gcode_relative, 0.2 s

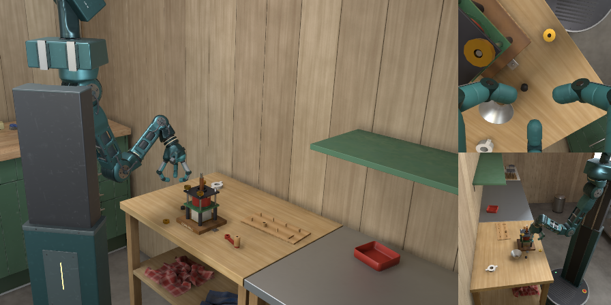R 364 -245 1014, 0 0 -100, 36 93 0, 45, tips 0 -31 136, 27 16 136, -27 16 137. Base. Camera -1406 -672 1766, 94 11 -33, 12 -99 2

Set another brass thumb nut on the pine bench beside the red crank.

G91 G1 X10.2 Y-41.8 Z12.5 A0.0 B0.0 C0.0 S45.8
